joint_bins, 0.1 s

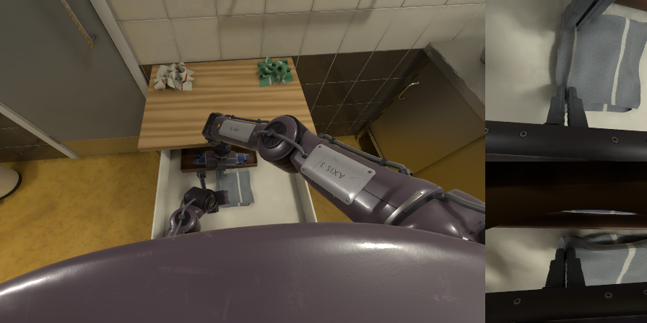R joints 65 -19 -136 23 -51 40 148, 465 52 31, -29 17 -94, -1 -98 -17, 2. L joints -20 6 -24 101 -2 -60 27, 368 57 32, 29 -20 -94, -1 -98 21, 4. Torso joints 769. Base. Camera 119 -6 786, 47 -5 -88, -11 -99 0

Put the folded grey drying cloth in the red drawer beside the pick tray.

128 128 128 128 128 128 128 68 128 128 128 128 128 128 128 68 128 128 128 128
